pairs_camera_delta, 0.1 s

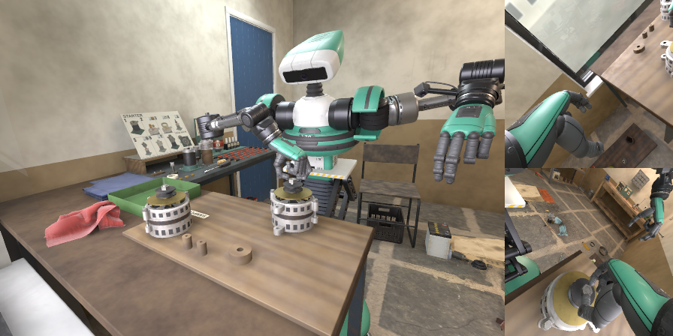R 120 40 703, 4 96 27, 96 4 -28, 9, tips 19 29 107, 18 63 108, 7 44 68, -9 40 61, -21 40 55. L 405 7 493, 4 97 25, 73 -20 65, 68, tips 15 -5 124, 24 -88 125, 6 -88 125, -10 -40 66, -21 -39 59. Base. Camera 371, -5 -97 -25

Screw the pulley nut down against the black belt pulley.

R: position x=+0 y=+0 z=+2 rotation rx=+1.1 ry=+26.7 rz=+6.5 grip=-9 thumb thumb_x=-1 thumb_y=+10 thumb_z=-5 index index_x=+2 index_y=-11 index_z=-5 middle middle_x=+0 middle_y=+0 middle_z=-3 ring ring_x=+0 ring_y=+0 ring_z=-2 little little_x=+0 little_y=+1 little_z=-2 | L: position x=+0 y=+0 z=+0 grip=+1 thumb thumb_x=+0 thumb_y=+1 thumb_z=+0 index index_x=-1 index_y=-1 index_z=+0 middle middle_x=+0 middle_y=+0 middle_z=+0 ring ring_x=+0 ring_y=+0 ring_z=+0 little little_x=+0 little_y=+0 little_z=+0 | base forward=+0 left=+0 turn_left=+0.0
